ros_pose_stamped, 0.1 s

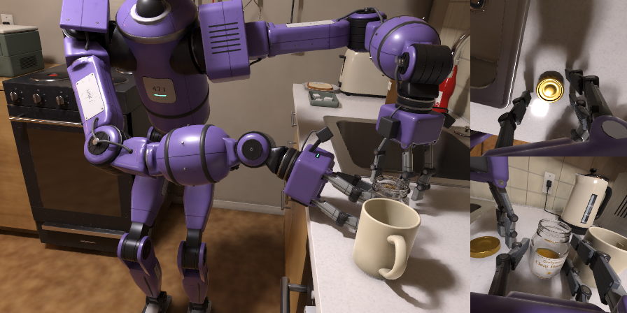R 484 538 46, 29 93 -23, 96 -29 0, 79. L 358 595 29, 0 0 -100, 87 49 0, 77. Camera 1029 332 366, -90 -10 -42, -13 99 5
right_pose: {position: {x: 0.4840, y: 0.5375, z: 0.0455}, orientation: {x: -0.629, y: -0.467, z: -0.501, w: 0.368}}
right_gripper: {position: 0.0792}
left_pose: {position: {x: 0.3576, y: 0.5955, z: 0.0286}, orientation: {x: -0.504, y: -0.864, z: 0.002, w: 0.000}}
left_gripper: {position: 0.0767}

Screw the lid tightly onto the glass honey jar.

right_pose: {position: {x: 0.4844, y: 0.5393, z: 0.0460}, orientation: {x: -0.629, y: -0.466, z: -0.502, w: 0.367}}
left_pose: {position: {x: 0.3574, y: 0.5956, z: 0.0268}, orientation: {x: -0.504, y: -0.864, z: 0.000, w: 0.000}}
